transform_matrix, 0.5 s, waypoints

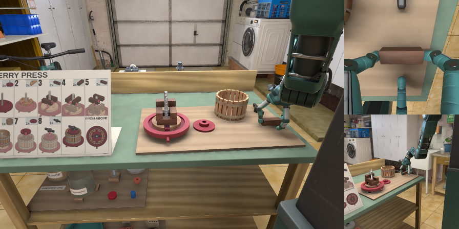R 418 -283 36, 0 -1 -100, -61 -79 0, 75, tips 0 -52 152, 45 26 152, -30 17 150. Base. Camera -198 272 458, 86 -17 -47, -20 -98 0
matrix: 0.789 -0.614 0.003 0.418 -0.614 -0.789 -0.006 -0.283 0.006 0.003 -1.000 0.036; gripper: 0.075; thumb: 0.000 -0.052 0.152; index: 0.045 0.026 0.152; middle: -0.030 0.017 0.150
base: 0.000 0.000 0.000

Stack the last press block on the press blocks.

matrix: 0.790 -0.614 0.003 0.420 -0.614 -0.790 -0.005 -0.222 0.006 0.002 -1.000 0.071; gripper: 0.060; thumb: 0.000 -0.040 0.151; index: 0.031 0.018 0.150; middle: -0.029 0.017 0.150
